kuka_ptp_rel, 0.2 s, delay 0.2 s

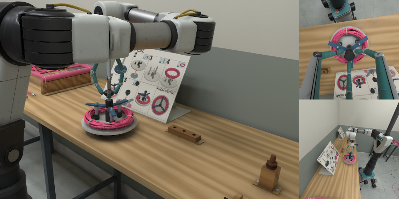R joints 90 33 -84 106 -91 95 -146, 452 -36 155, 0 0 -100, 78 62 0, 44, tips 0 -28 200, 24 14 200, -25 15 199. Torso joints 338. Camera -394 -666 522, 83 44 -35, 48 -88 2

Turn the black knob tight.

PTP_REL {A1 -0.04, A2 0.00, A3 0.05, A4 0.00, A5 -0.02, A6 0.03, A7 0.00}
GRIP(17.9)
SET_thumb({thumb_x 0.0, thumb_y 4.2, thumb_z 0.0})
SET_index({index_x -3.3, index_y -2.5, index_z 0.0})
SET_middle({middle_x 3.9, middle_y -1.7, middle_z 0.5})
